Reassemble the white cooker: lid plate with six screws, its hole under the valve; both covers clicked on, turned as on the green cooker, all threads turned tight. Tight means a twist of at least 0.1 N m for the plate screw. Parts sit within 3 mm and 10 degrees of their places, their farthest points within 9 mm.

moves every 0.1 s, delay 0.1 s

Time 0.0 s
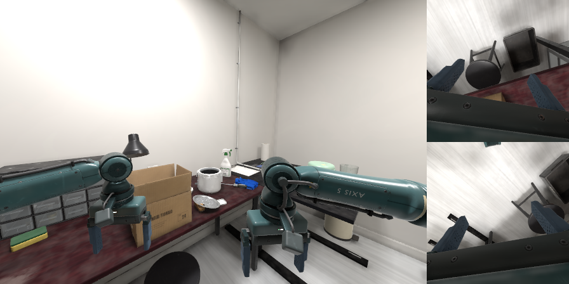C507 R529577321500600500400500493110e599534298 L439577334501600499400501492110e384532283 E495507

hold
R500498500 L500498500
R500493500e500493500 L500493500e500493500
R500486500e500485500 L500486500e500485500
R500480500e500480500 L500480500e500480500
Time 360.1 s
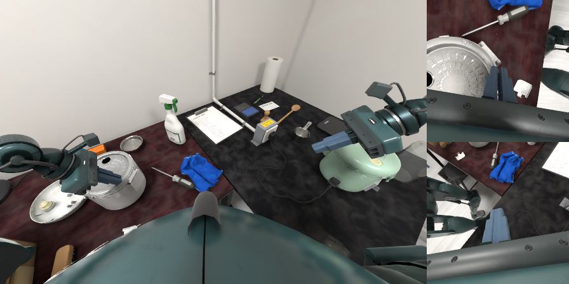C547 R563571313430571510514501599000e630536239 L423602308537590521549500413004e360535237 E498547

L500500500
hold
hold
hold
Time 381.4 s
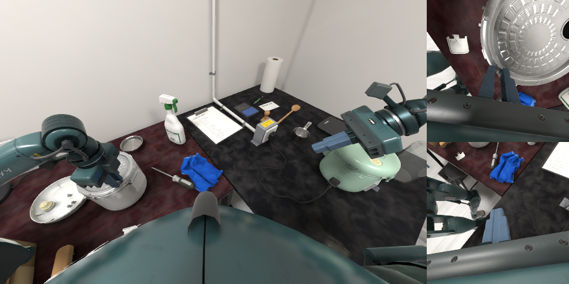C547 R563571313430571510514501599000e630536239 L421604306499600501489499599012e366560256 E498547

L500500500500474500500
hold
hold
hold
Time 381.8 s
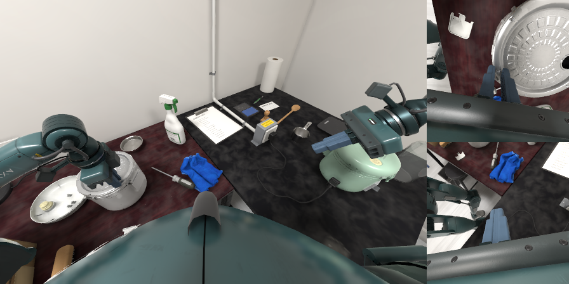C547 R563571313430571510514501599000e630536239 L421604306499600500457499590012e367561256 E498547

L500501500500500499500
L500502500500499499500
L500503500
L501504500500499500500
L501503500
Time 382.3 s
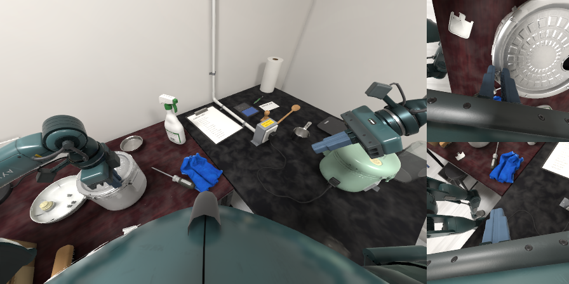C547 R563571313430571510514501599000e630536239 L421604306500600500456500590012e367561256 E498547

hold
L500500500
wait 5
L500500501500500500488
hold
hold
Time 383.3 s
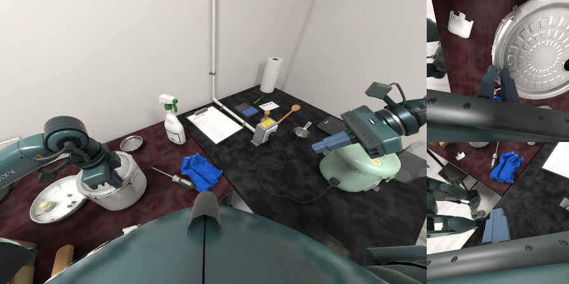C547 R563571313430571510514501599000e630536239 L421605307500600500456500590007e367561256 E498547

hold
hold
hold
L500500500500512500500
L500500500499535500500
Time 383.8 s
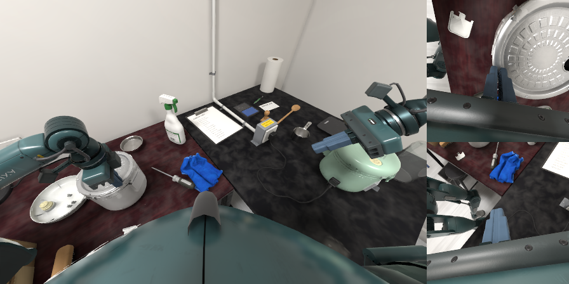C547 R563571313430571510514501599000e630536239 L421605307500600500458500591004e367561256 E498547

L500500500499550500500
L500500501500555500500
L500500501500555500500
L500500501500556500500
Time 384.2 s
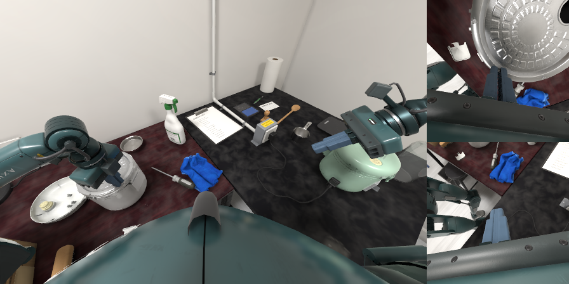C547 R563571313430571510514501599000e630536239 L421605307500600500529500596004e367560256 E498547

L500500501500557500500
L500500501500556500500
L500500501500556500500
L500500501500556500500
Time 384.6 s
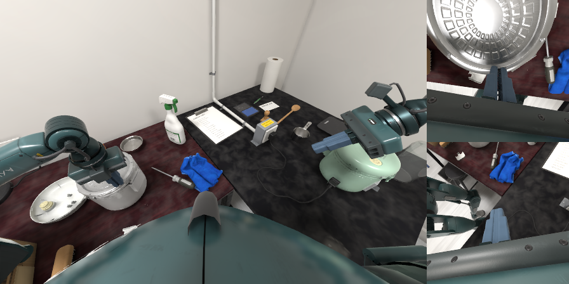C547 R563571313430571510514501599000e630536239 L421605307500600499590500543004e366559257 E498547

L500500501500556500500
L500500501500556500500
L500500500500557500500
L500500500500557501500
